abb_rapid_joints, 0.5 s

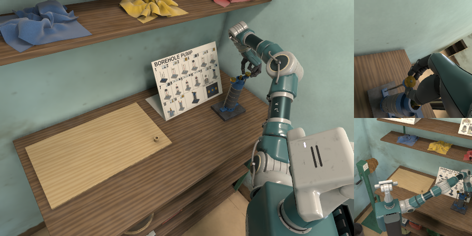R joints 8 121 -53 51 -70 103 -58, 92 -763 237, 0 0 -100, -100 6 0, 25, tips 14 28 124, 24 69 126, 6 68 125, -9 41 57, -22 40 53. Torso joints 703. Base. Camera 340 259 886, 4 -69 -72, -98 -18 12
MoveAbsJ [8.0,121.0,-52.9,50.9,-70.1,102.5,-57.9], vmax, fine, tool0;
g_MoveTo 25.1;
Set_thumb [14.4,28.2,123.8];
Set_index [23.6,68.7,125.9];
Set_middle [5.5,67.8,124.8];
Set_ring [-9.1,40.7,57.2];
Set_little [-21.6,39.6,52.7];
Set_torso [702.6];
Set_base [0.0,0.0,0.0];

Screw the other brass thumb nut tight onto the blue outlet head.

MoveAbsJ [30.3,135.9,-66.0,82.5,-85.3,68.8,-93.0], vmax, fine, tool0;
g_MoveTo 23.8;
Set_thumb [14.6,27.7,123.8];
Set_index [22.9,64.7,124.6];
Set_middle [5.5,67.7,124.7];
Set_ring [-9.1,40.6,56.9];
Set_little [-21.4,39.6,52.9];
Set_base [0.0,-0.1,0.0];
